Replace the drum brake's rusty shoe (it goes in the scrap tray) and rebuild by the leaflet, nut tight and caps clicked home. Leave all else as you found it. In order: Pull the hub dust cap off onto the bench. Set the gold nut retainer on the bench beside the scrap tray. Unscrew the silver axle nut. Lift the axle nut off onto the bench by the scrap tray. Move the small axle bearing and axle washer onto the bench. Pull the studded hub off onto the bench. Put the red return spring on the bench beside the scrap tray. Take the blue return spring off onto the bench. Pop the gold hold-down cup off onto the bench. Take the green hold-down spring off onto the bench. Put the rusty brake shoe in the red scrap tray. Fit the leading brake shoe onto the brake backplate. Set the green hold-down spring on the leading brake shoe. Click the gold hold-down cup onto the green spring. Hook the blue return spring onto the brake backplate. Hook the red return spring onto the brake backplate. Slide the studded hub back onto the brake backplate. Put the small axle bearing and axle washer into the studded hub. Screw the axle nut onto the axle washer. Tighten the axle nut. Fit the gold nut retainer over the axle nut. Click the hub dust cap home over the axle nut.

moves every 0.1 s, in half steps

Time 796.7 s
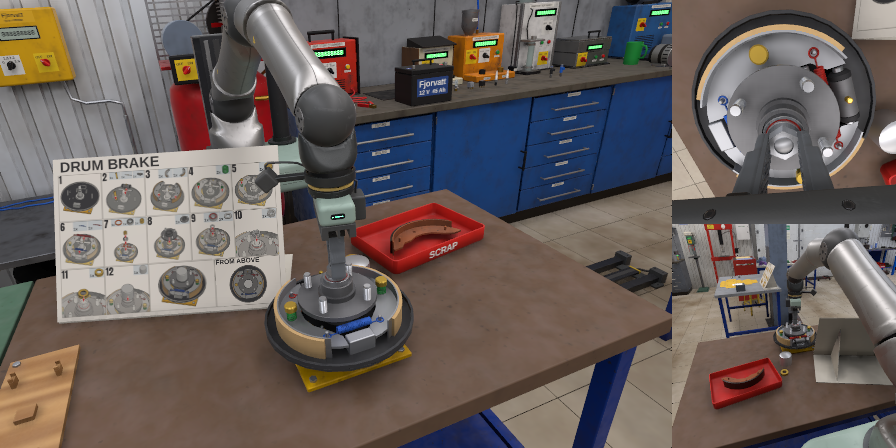C526 R497590390501600500497500600023e464502469

R497500497500598500500
R497500497500584500500e511502504
R496500499499550502500
R496500499499518502500
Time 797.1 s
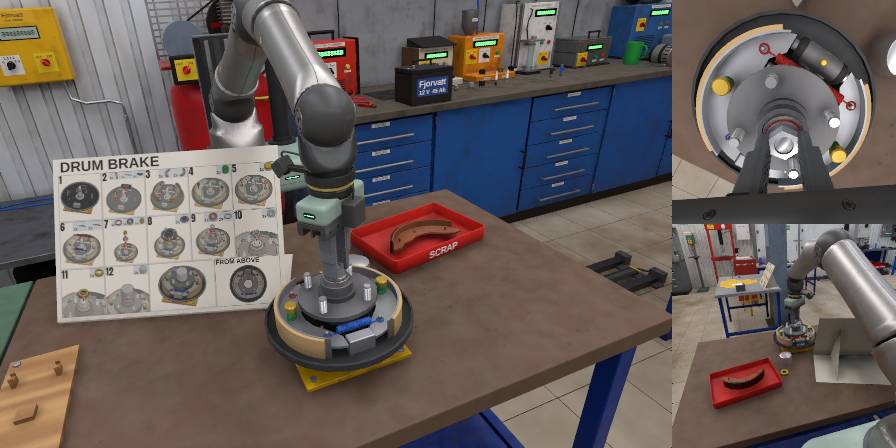C526 R497590389501600499553500585023e467502470

hold
hold
R498500499500498500513
hold
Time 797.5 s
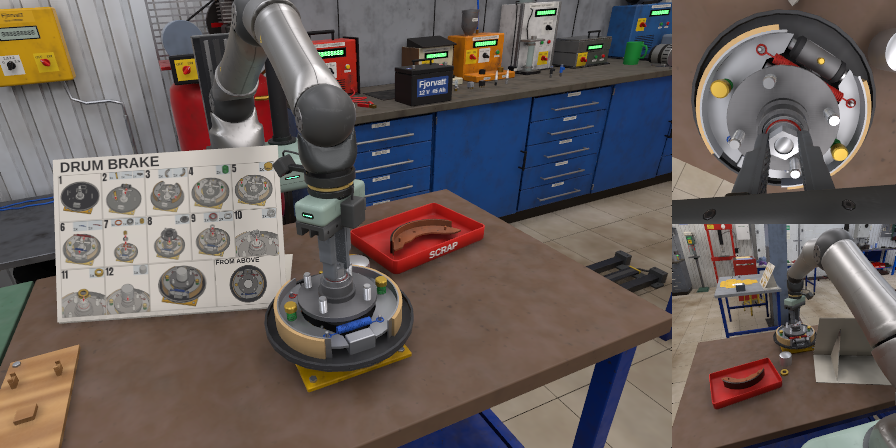C526 R497590389501600499555500584036e467502470

hold
hold
R500500500499494502500
R500500500499462502500
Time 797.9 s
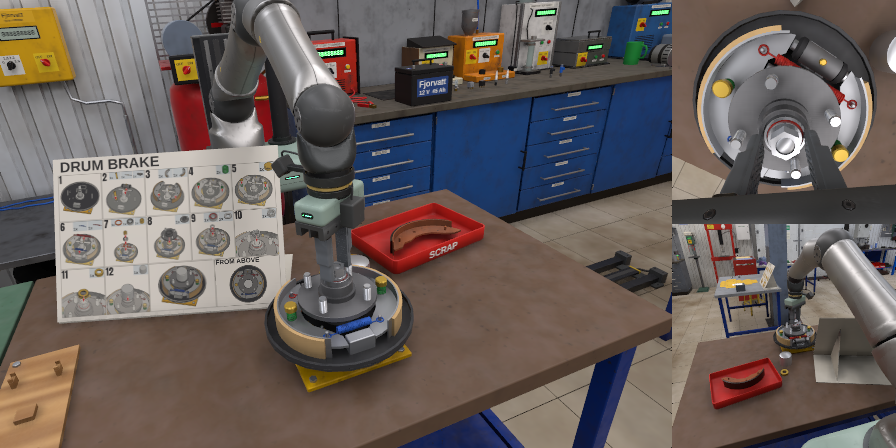C526 R496590389500600499553500585036e467502470

R500500500500428500500
R498500499500408500500
R498500499500396500500
R502500501500392500500
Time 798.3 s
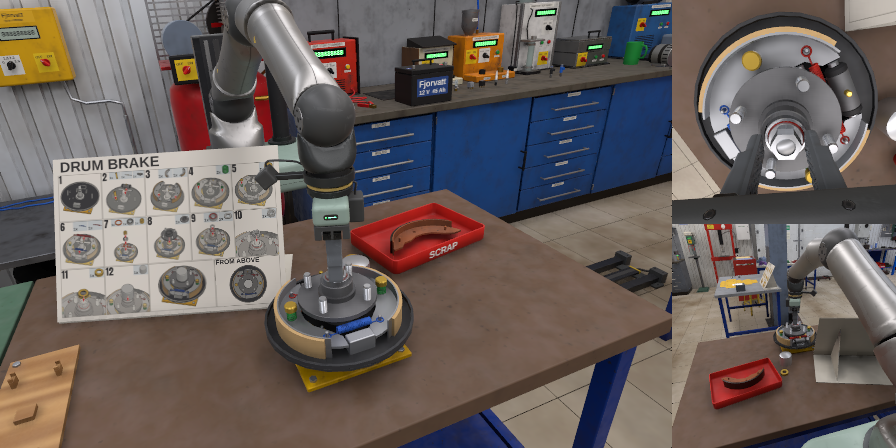C526 R497590389500600499489501599036e463502469

R500500500500394500500
R500500500500392500500
R500500500500392500500
R500500500499394502500e473504488
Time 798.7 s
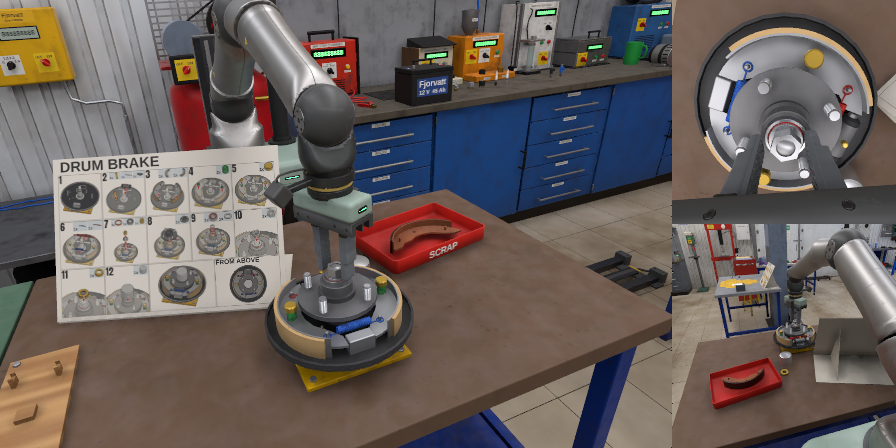C526 R497590389501600500419501559036e458502466

R500500500500392500500
R498500499500392500500
R500500500500394500500
R502500501500392500500
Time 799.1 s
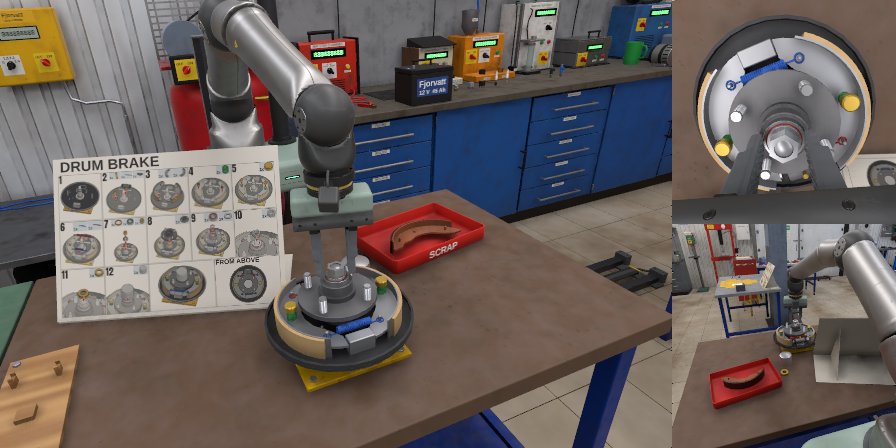C526 R497589389500600500402500480036e453504464

R500502500500392500500
R498500499500392500500
R500500500500392500500
R500500500498392499500
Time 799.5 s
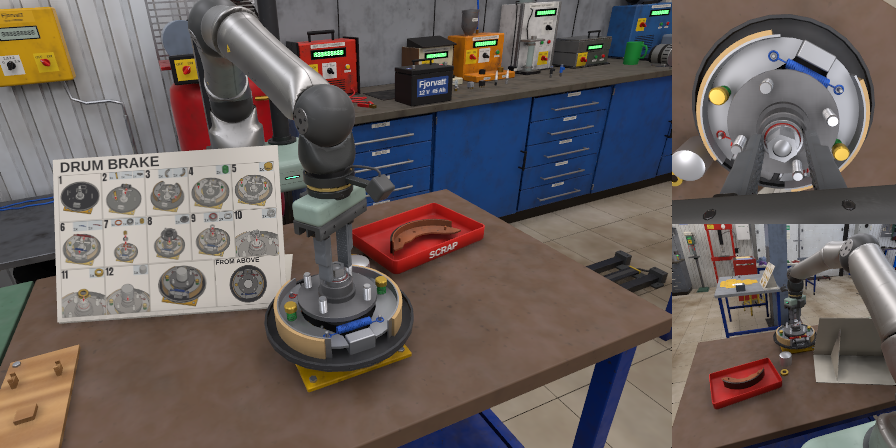C526 R497590389501600500449500414036e449506462

R500500500498394499500
R500500500499394502500
R500502500499392502500e479516488
R500500500500392500500
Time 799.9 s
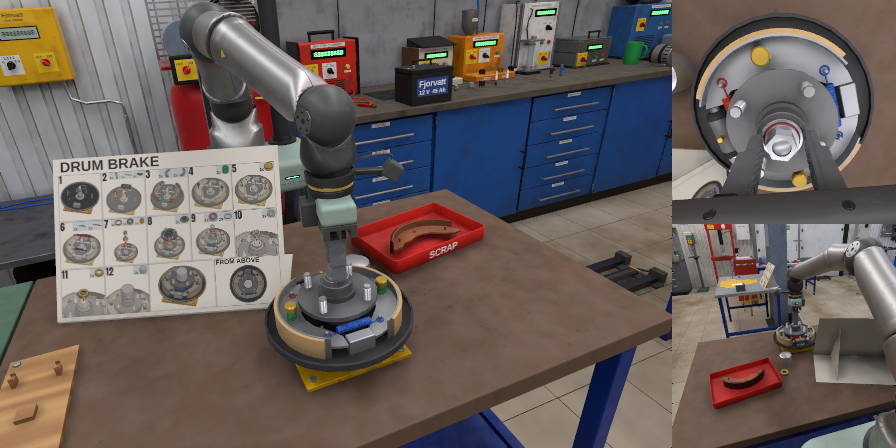C526 R497590389500600500529500404036e444508460

R498500499500392500500
R502500501500392500500
R500500500500394500500
R498500499500402500500
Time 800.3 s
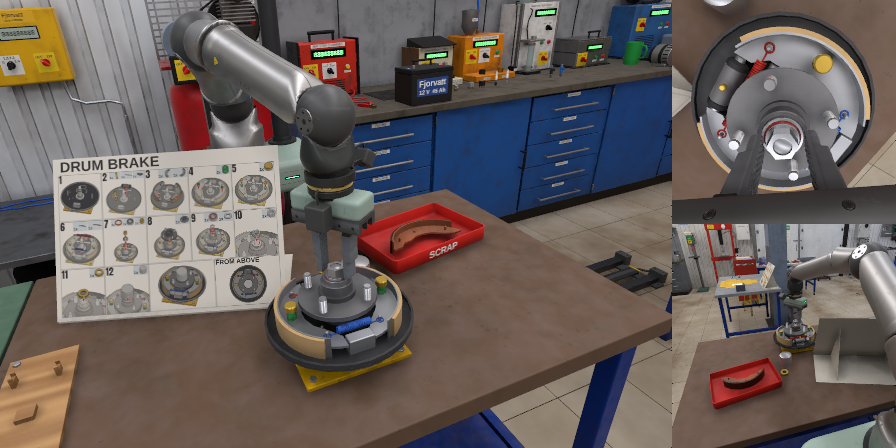C526 R497590389500600500590500456036e441511458

R500500500498416499500
R500500500498450499500
R500500500500484500500
hold
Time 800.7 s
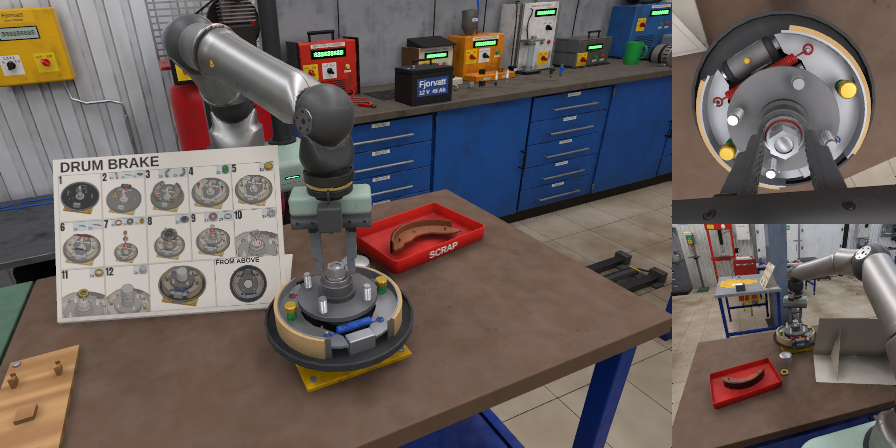C526 R496590389500600499600500495036e439512457

hold
R500500500500500500464
hold
hold
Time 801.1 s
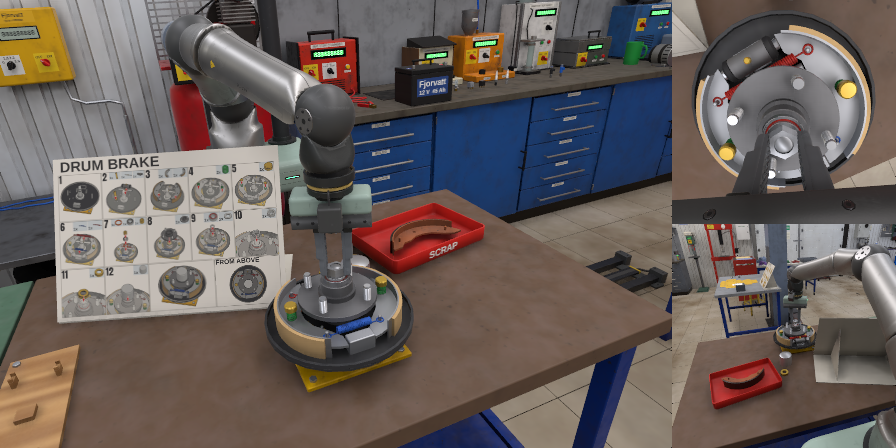C526 R496590389500600500600500495023e439512457

hold
R500500500500508500500
R500500500500542500500e502500501
R500500500500580500500
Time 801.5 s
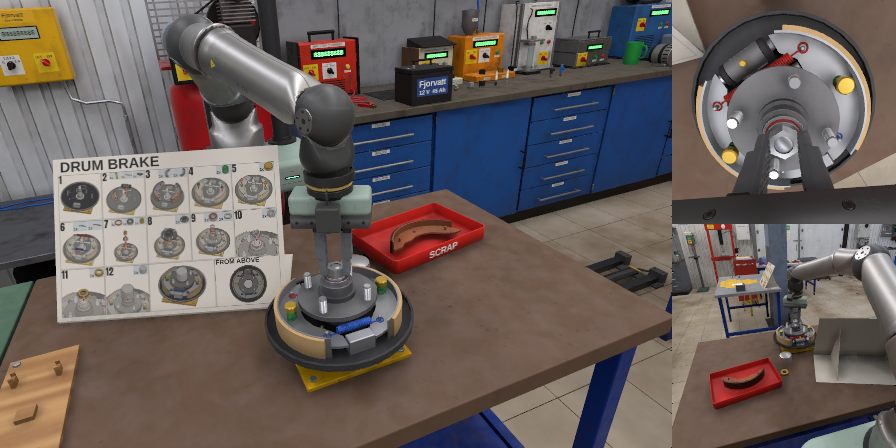C526 R496590389500600499598500481023e439512457

R502500501500598500500
R502500501500604500500
R502500501501608498500
R503500499501608498500
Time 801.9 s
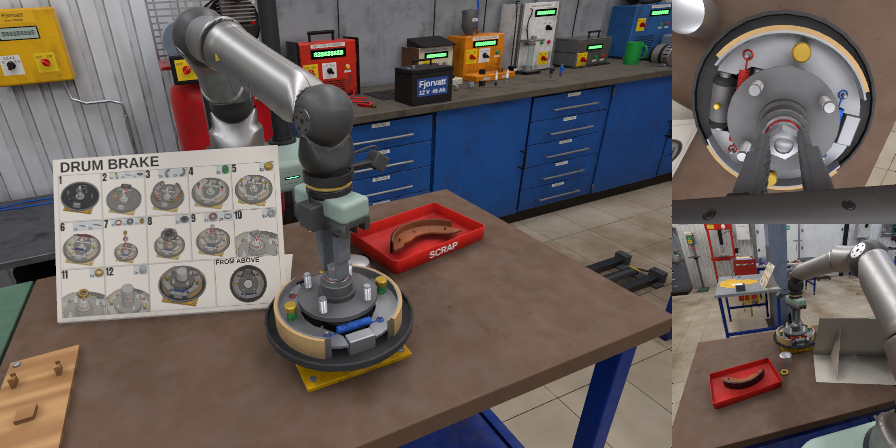C526 R496590389500600500556500417023e443509459

R503502499500608500500
R505502498500608500500e515494506
R505502498500608500500
R503502497501608498500
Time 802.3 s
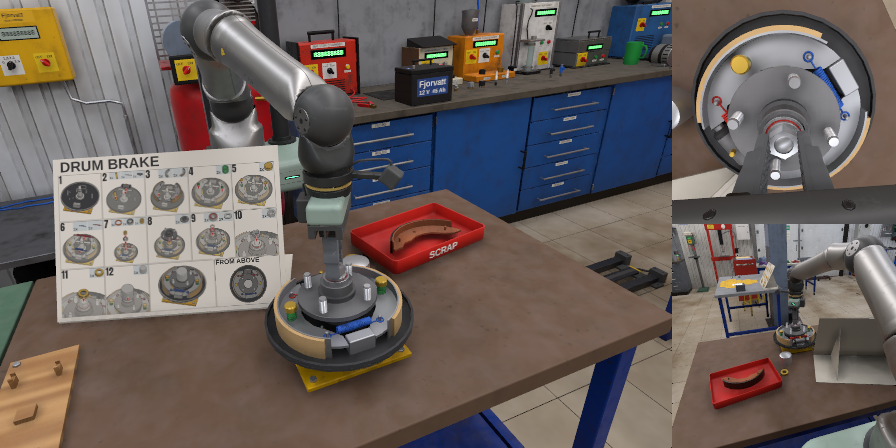C526 R496590390500600500476500403023e446506461

R504502495501608498500
R504502495500606500500
R504502495500608500500
R504502495498608499500
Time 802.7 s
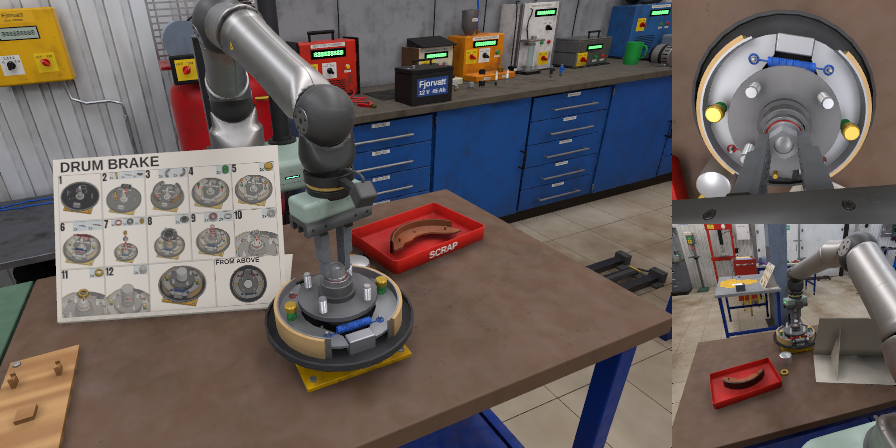C526 R496590390500600500412500452023e451504463

R503502493498608499500
R503502493498608499500
R501502492498608499500
R500502494498608499500e517498506
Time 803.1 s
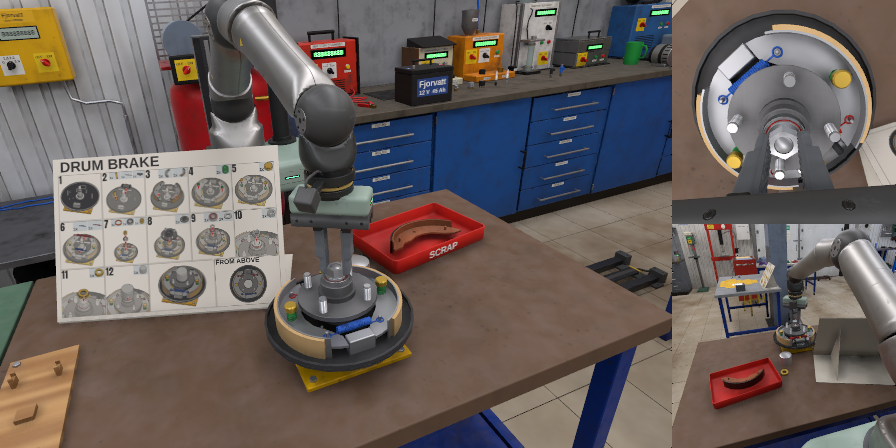C526 R497590390500600500405500532023e457503466

R500502494500608500500
R498502493500608500500
R498502495499608502500
R498502495499608502500
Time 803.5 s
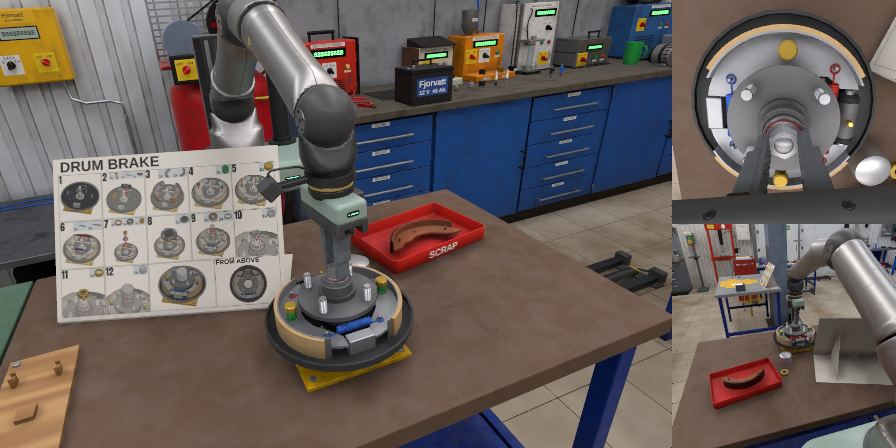C526 R497590390501600500460500592023e461502468

R498502495499604502500
R497502497499594502500
R497502497499558502500
hold
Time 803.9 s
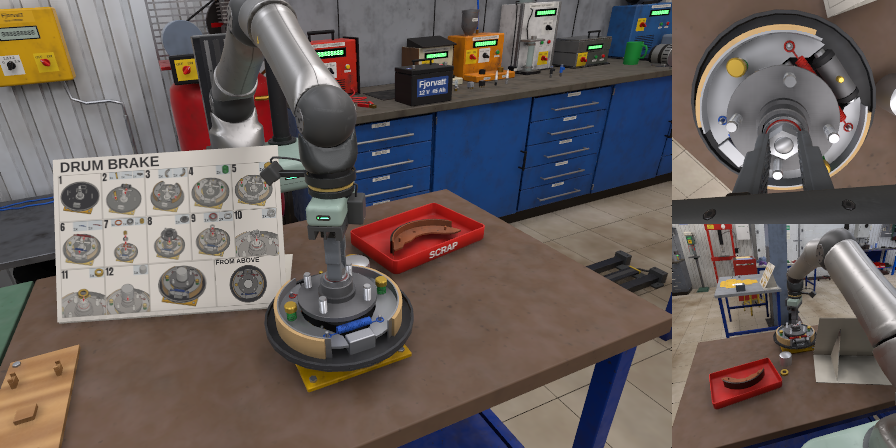C526 R497590390501600500522500598023e465502469

hold
hold
R496502499500502500515
hold
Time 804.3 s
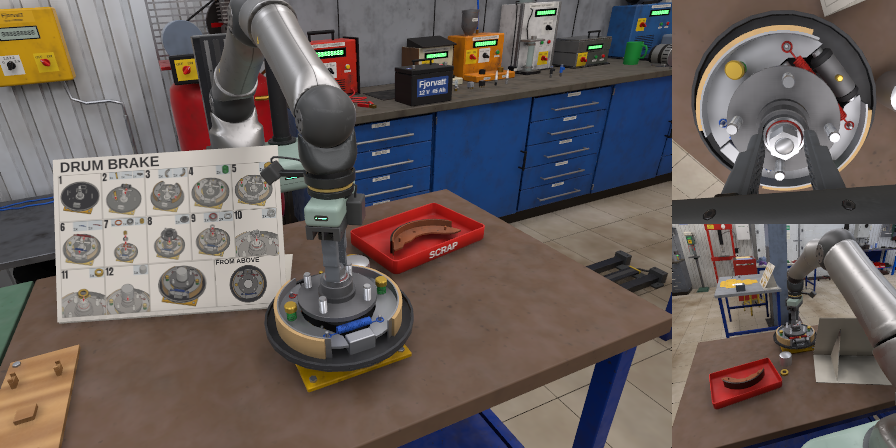C526 R496590389501600500524500597038e465502469

hold
hold
R500494500
R500482500
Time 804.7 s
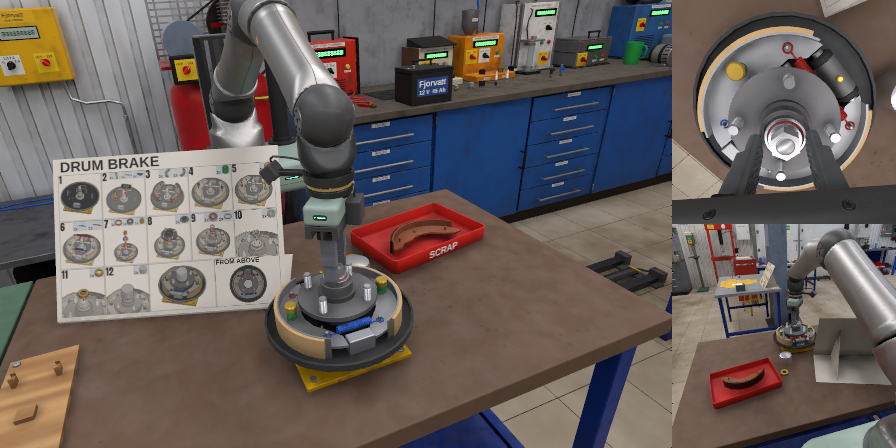C526 R496589389501600500524500597038e465502469

R502470505500498500500
R503464516500494500500
R503466537500492500500
R509474563500492500500
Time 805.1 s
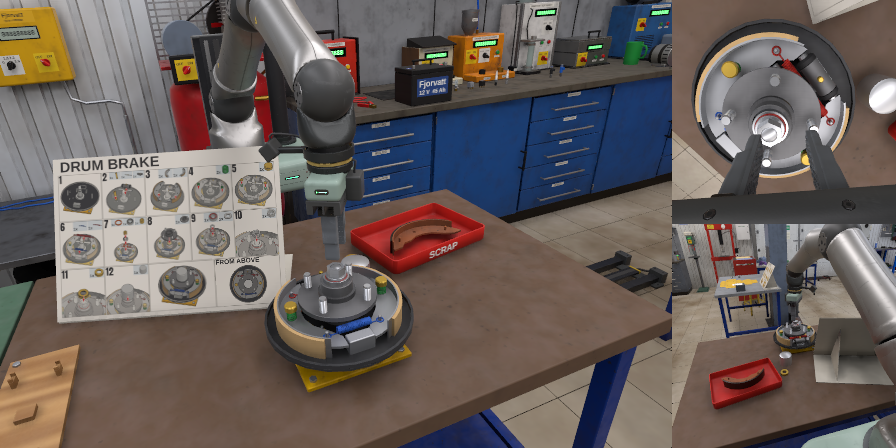C526 R497582395501600500520500598038e464496474

R512488583500490500508e491436552
R512502594500490500500e492438555
R511514596499492502500e498448552
R514522595501490503500
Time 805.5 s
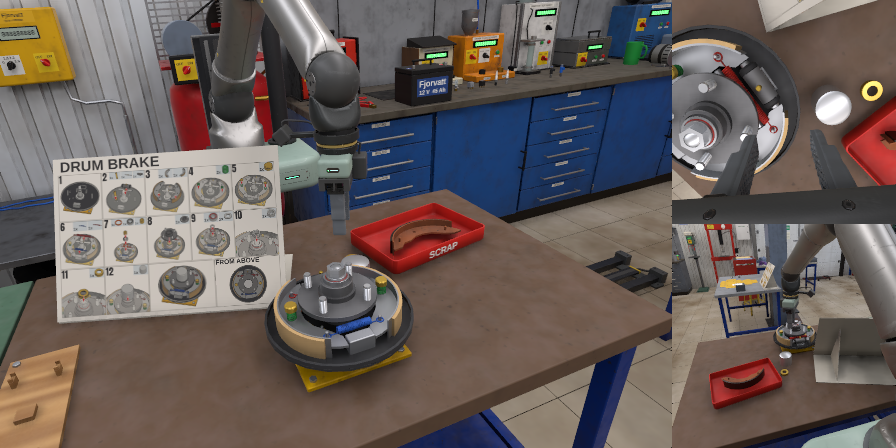C526 R500583416500600499512501599046e463483486

R513530592502490501500
R511536590500490500500
R510544587500490500500
R510554581502490501500
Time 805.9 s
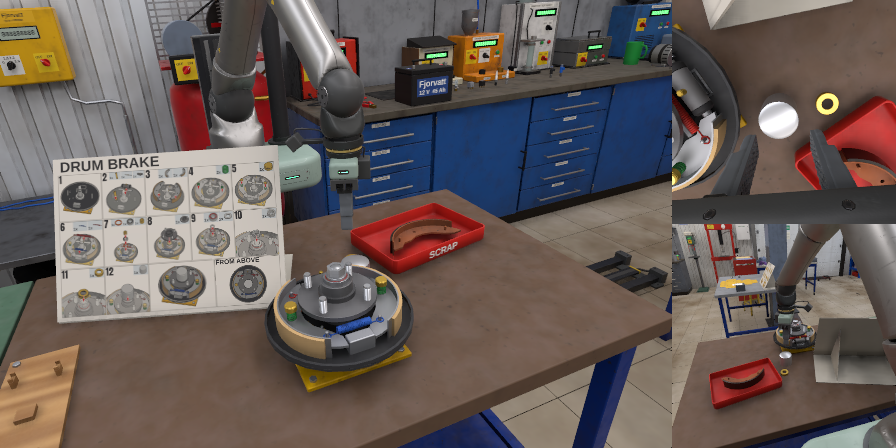C526 R502592436500600499505501600046e464476494

R509564572502490501500
R509572563500492500500
R505574549501492498500
R503570531501490498500
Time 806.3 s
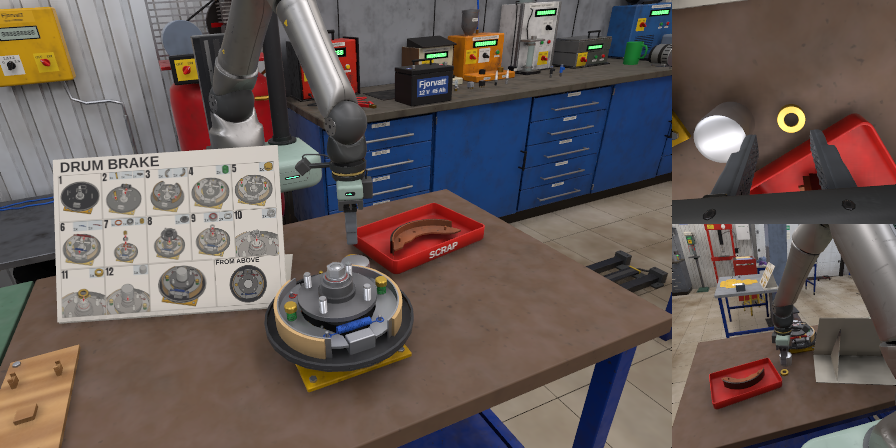C526 R504608448501600500498500600046e468479495

R501556515500490500500
R502538507500490500500
R499522502500492500500
hold
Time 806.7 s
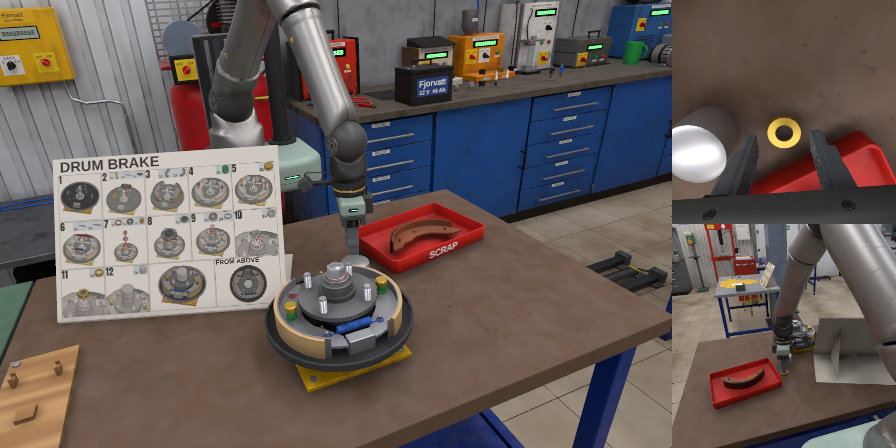C526 R504616449500600500491500600046e471483491

hold
hold
R502508501
R502518501502500501500
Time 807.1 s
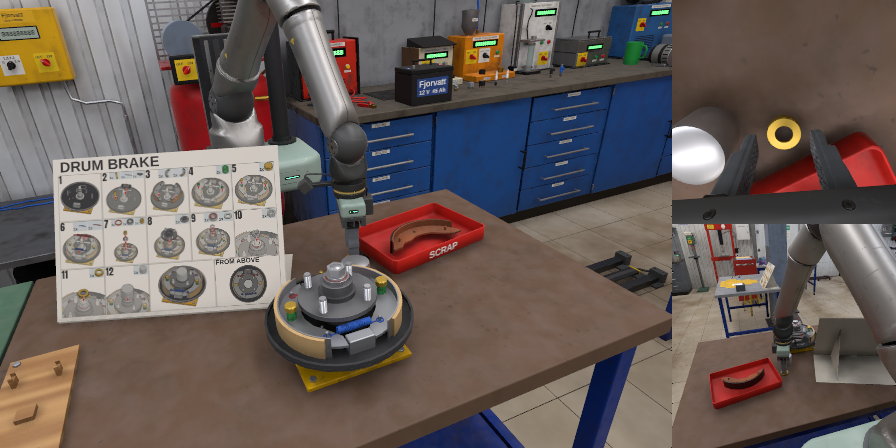C526 R504617450500600500491500600046e472483491

R500526500
R500528500
R500520500
R501510498
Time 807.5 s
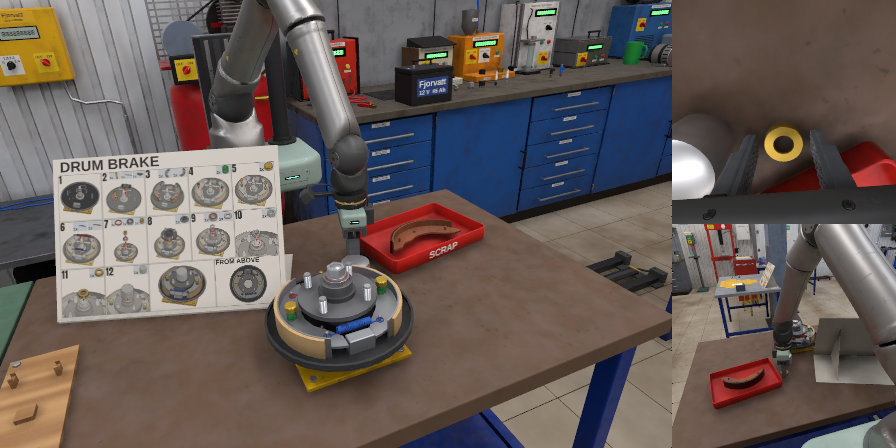C526 R504622450500600500491500600046e474487488

hold
hold
R500500500500500500460
R500500500500500500460
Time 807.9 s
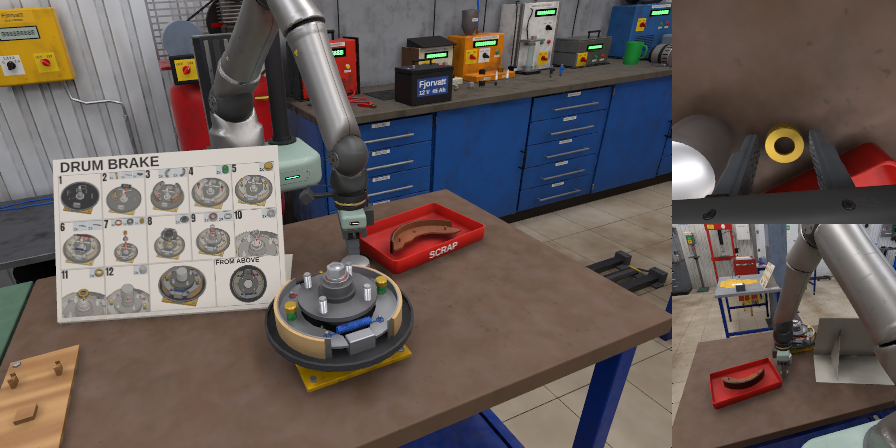C526 R504622449500600500491500600033e474487488

R502500501500500500460
R502500501500500500490
R500500500500500500490
R498500499500500500490
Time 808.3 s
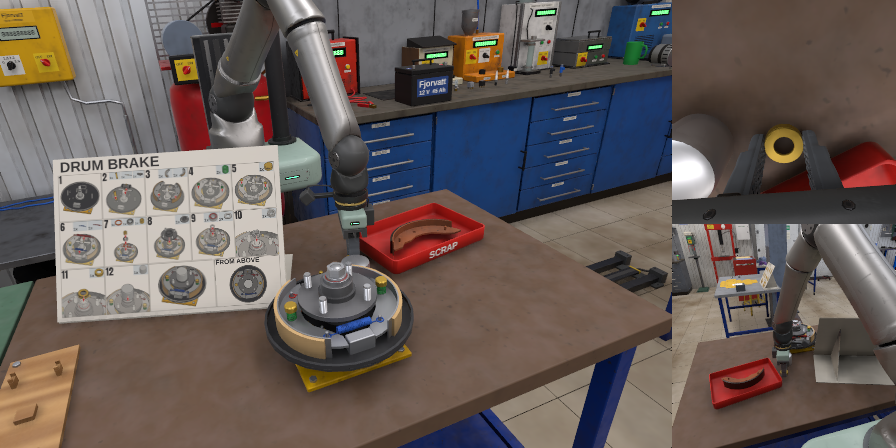C526 R504622449500600500491500600033e474487488

hold
hold
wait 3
R500486500
R501472498
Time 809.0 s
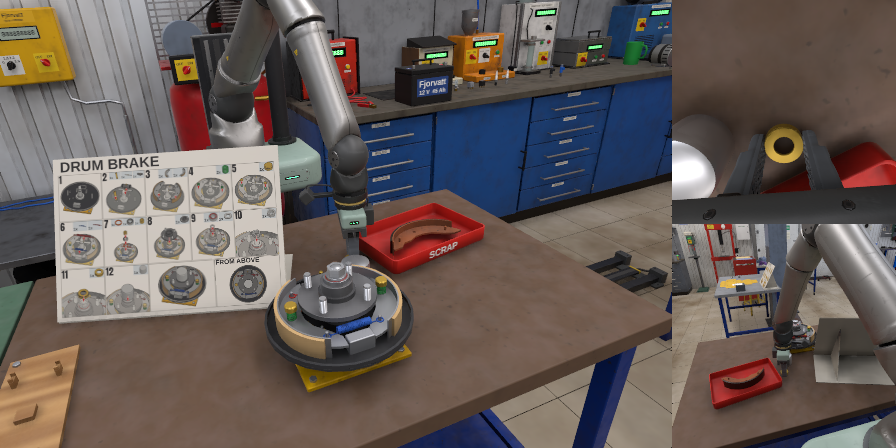C526 R504621449500600500491500600033e474486488

R500452494e479474516
R497434484e471468519
R495422466500502500500e468468518
R494420449e469476510
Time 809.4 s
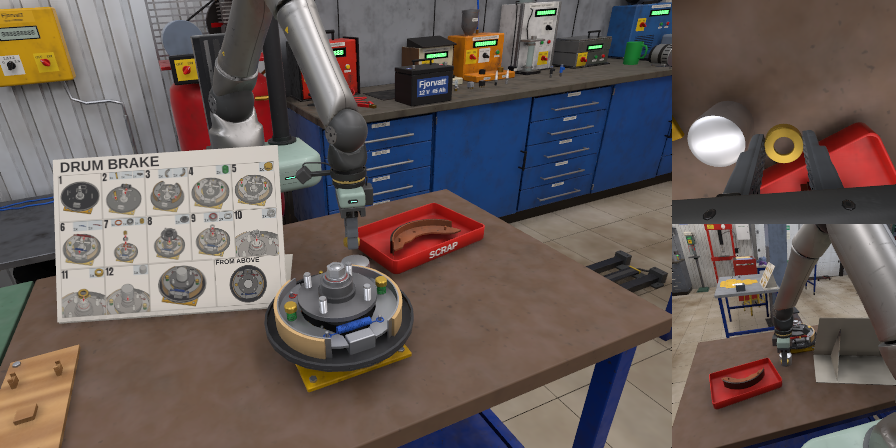C526 R504607445500600500492500600033e468480492

R491424433e473488498
R491432422500502500500e479498488
R492442414e487510478
R489452408e490520469
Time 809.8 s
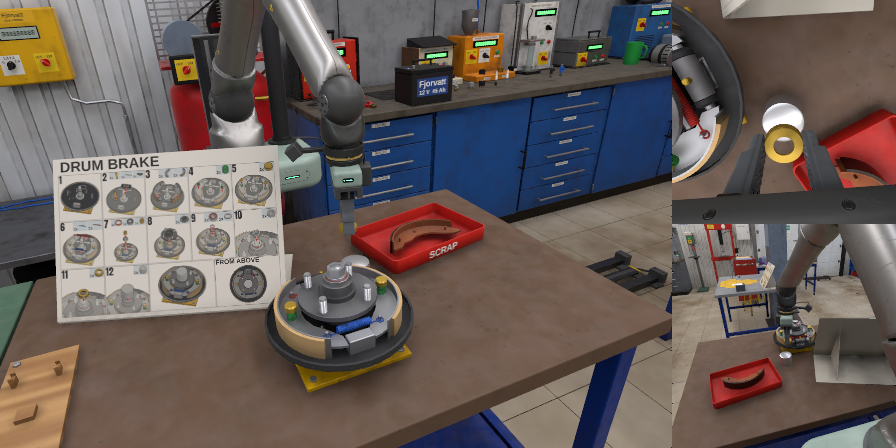C526 R502592429500600500493500600033e463479490

R488458406e493528461
R489464404500502500500e497536456
R490472402e499546451
R488480400e499554446
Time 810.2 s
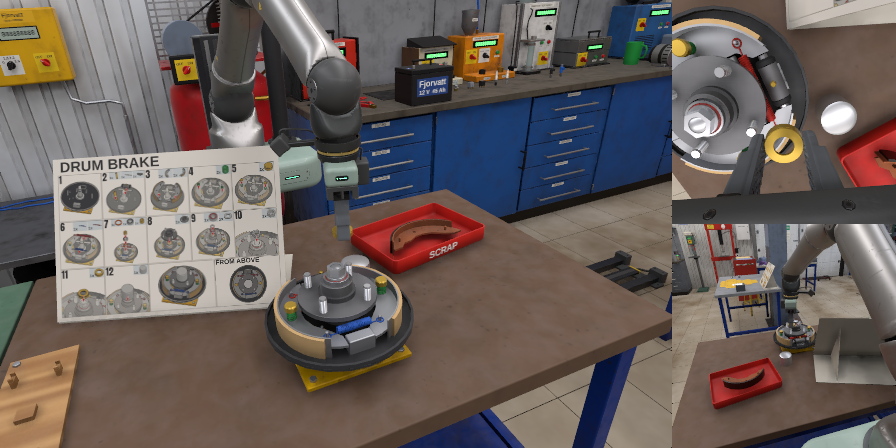C526 R499583407500600501494499600033e462487480

R489490410498502499500
R491500426
R495508451
R496514471
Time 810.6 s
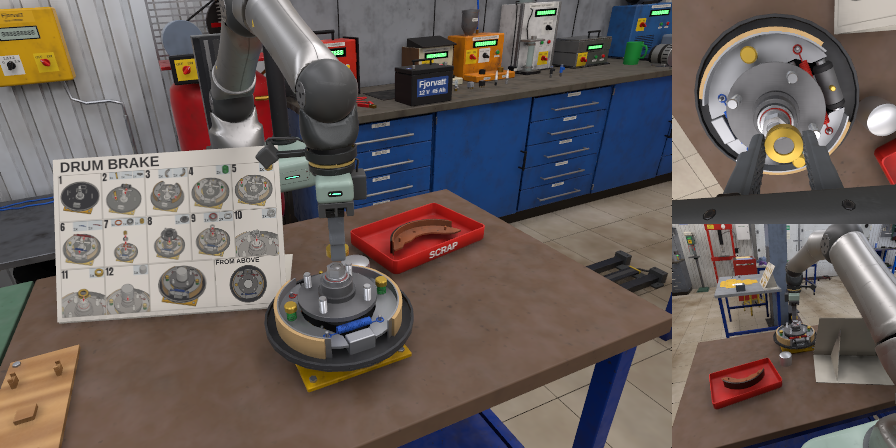C526 R497583391500600500494500600033e462499470

hold
R501502498
hold
hold
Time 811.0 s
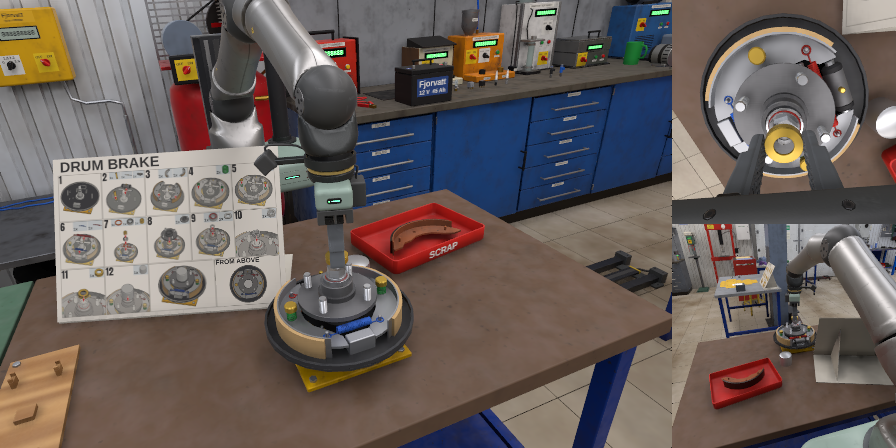C526 R497584389500600500494500600033e462500469

R498504499
R496508500499502502500
R496512500
R499512502500500500500
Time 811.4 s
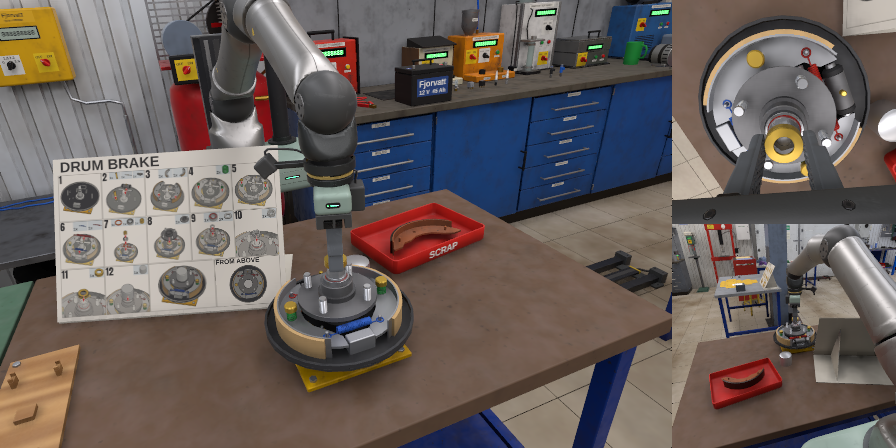C526 R496586390499600500495500600033e463501469

R500512500
R500512500
R500512500
R500510500
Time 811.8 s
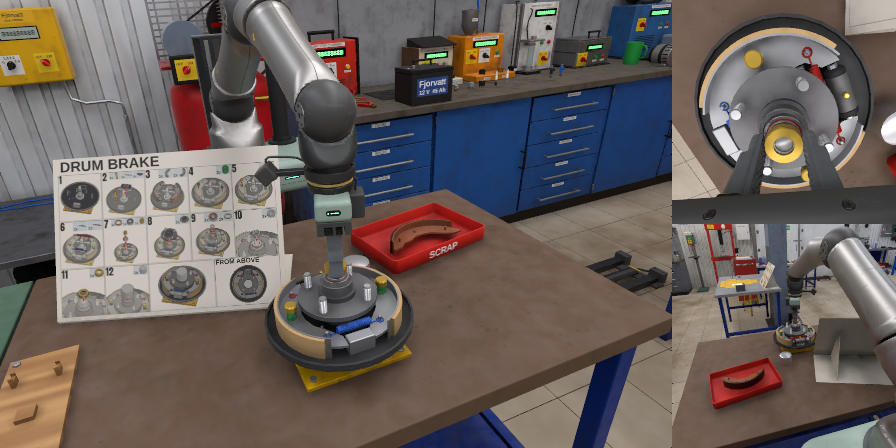C526 R496589390500600500495500600033e463501469

hold
hold
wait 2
R500502500500500500513
hold
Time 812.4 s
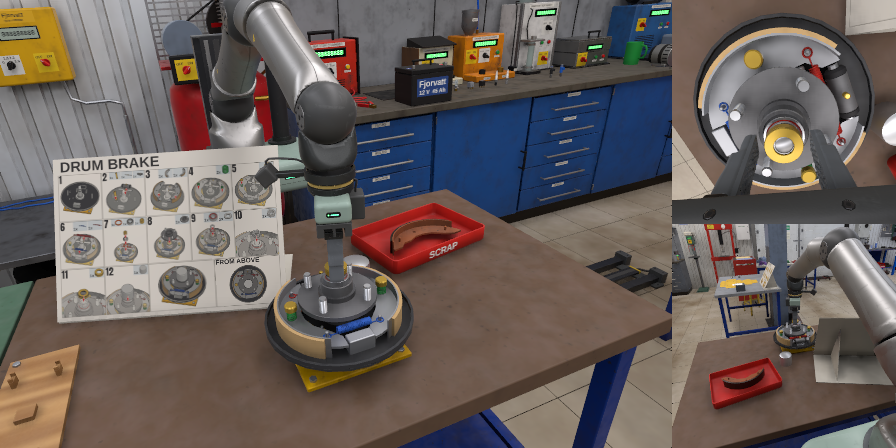C526 R496589390500600500495500600046e463502469

hold
hold
R500494500
R500482500
R502472505500496500500
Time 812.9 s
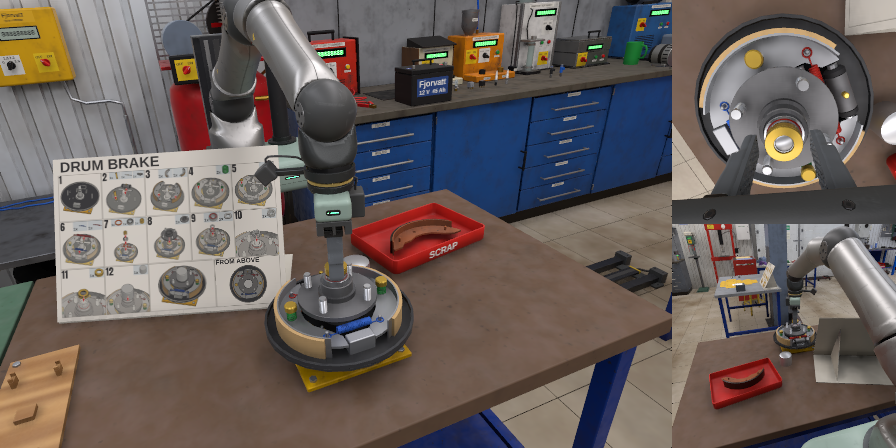C526 R496587390500600500495500600046e463501469

R503464516500488500500
R506470534500482500500
R512484560500482500500
R516502577502480501528
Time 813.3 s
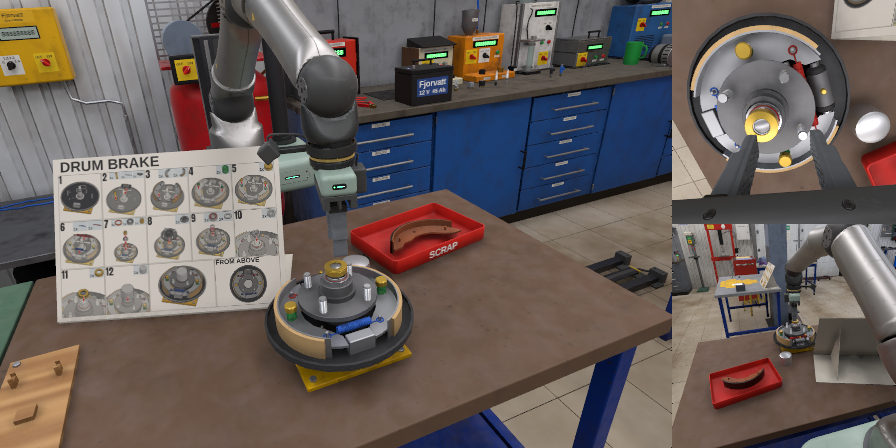C526 R498582397500600500484500599046e462493475

R517518585502480501500
R518534588500480500500
R517542585500480500500
R515550580500480500500
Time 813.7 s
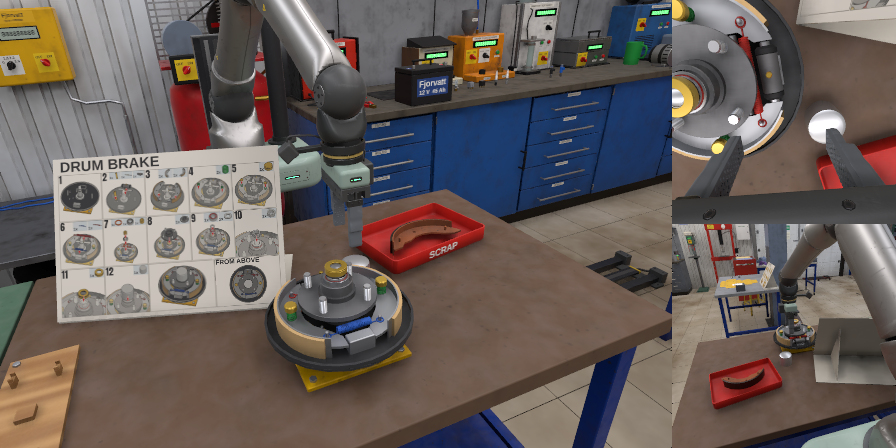C526 R502588417500600500468500595074e462484484

R514560571500480500500e504492512
R513562558502480501500e506504500
R509560540502482501500e510512491
R504550523500480500500
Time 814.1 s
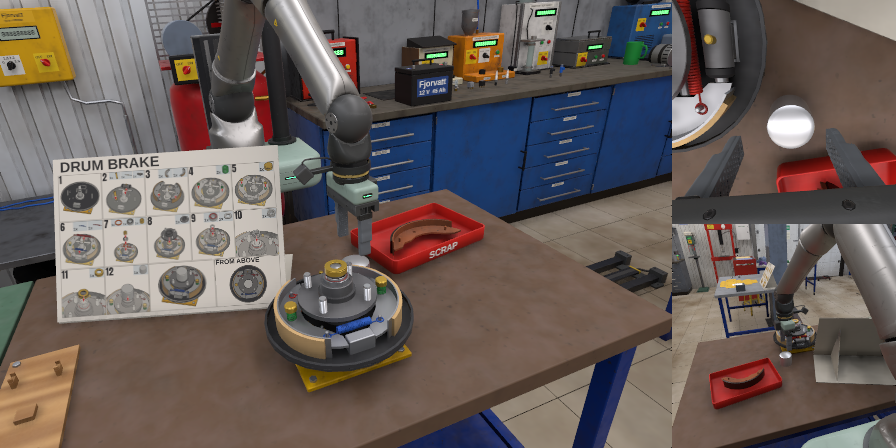C526 R504602429499600500454500589074e464484485

R502536511500480500500
R500522504500486500500
R500508500500494500500
R500500500
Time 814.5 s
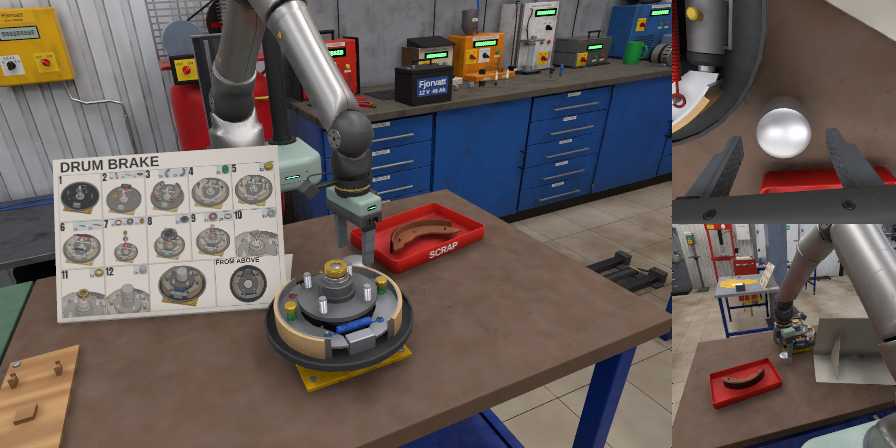C526 R505607431499600500445500584074e465486483

hold
hold
R501508498501500498500
R501516498
R500526500
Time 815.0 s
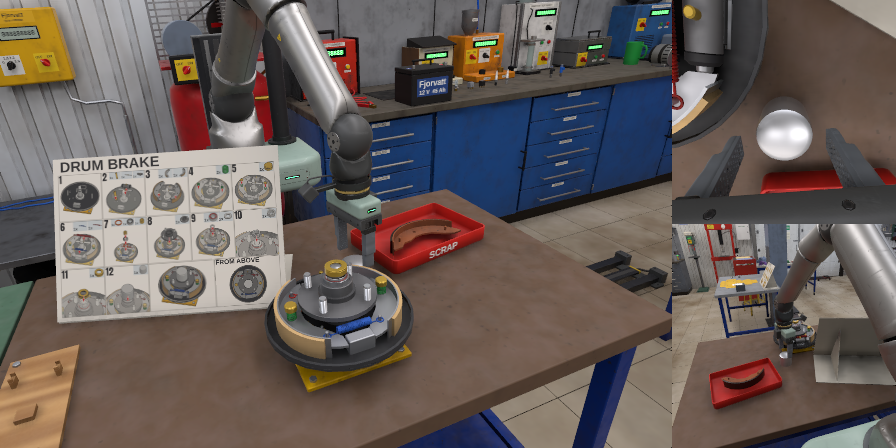C526 R505609431500600500445500584074e465487482

R500532500
R500536500
R500532500
R500522500
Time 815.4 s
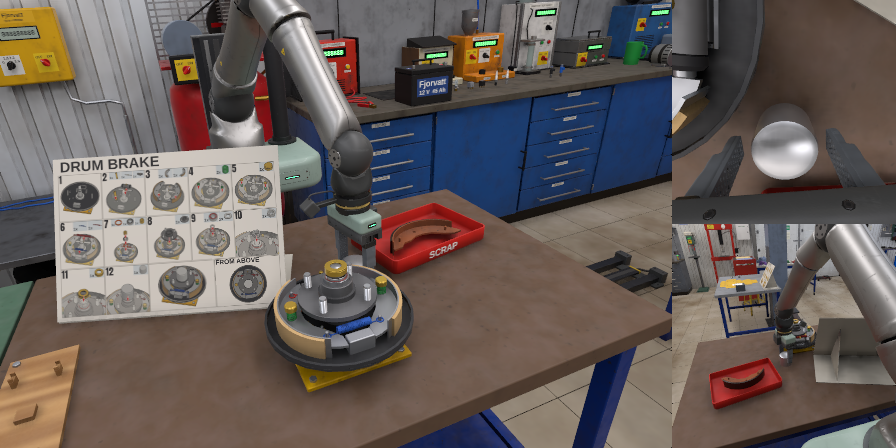C526 R505616431500600500445500584074e467491479

R500510500
hold
hold
R500500500500500500460
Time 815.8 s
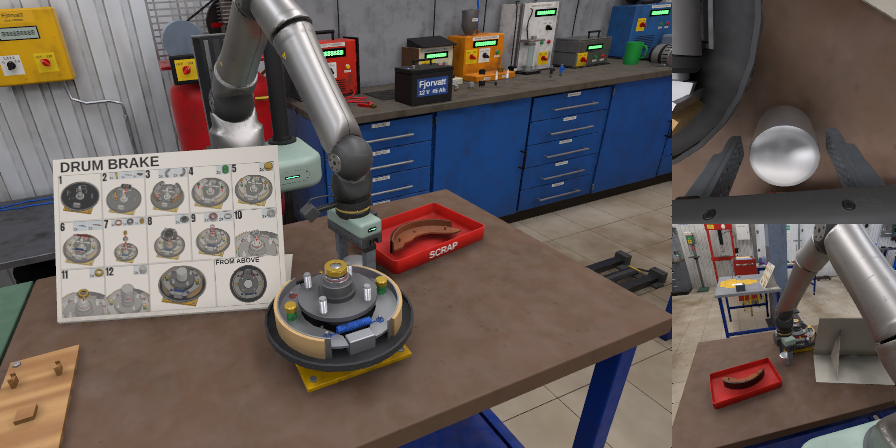C526 R505617431500600500445500584074e467492479

R500500500500500500460
R500500500500500500460
R500500500500500500490
R500500500500500500490
R500500500500500500490
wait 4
R500486500
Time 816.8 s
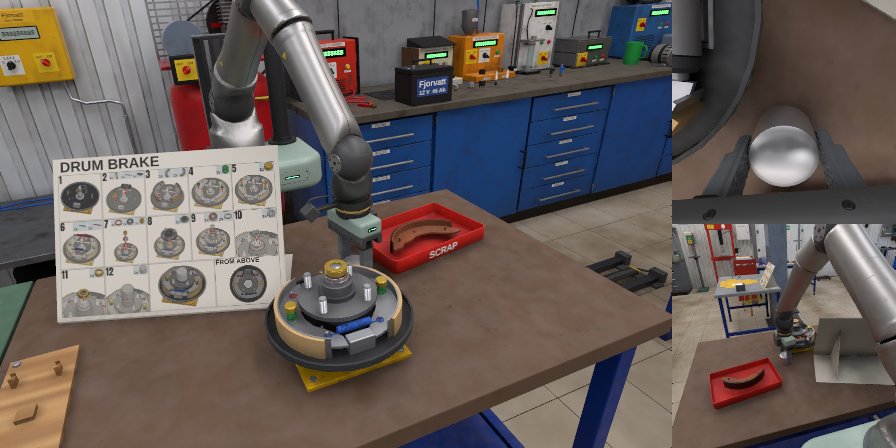C526 R505617431500600500445500584056e467492479

R500470500
R500446496
R499426491
R496410482
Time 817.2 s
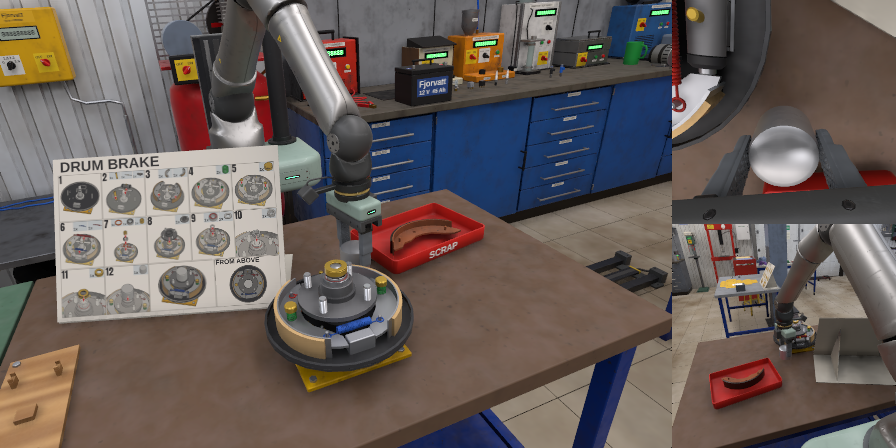C526 R505606430500600500445500584056e465486483

R494402470
R491404456
R487410444
R485418431500498500500e478504485
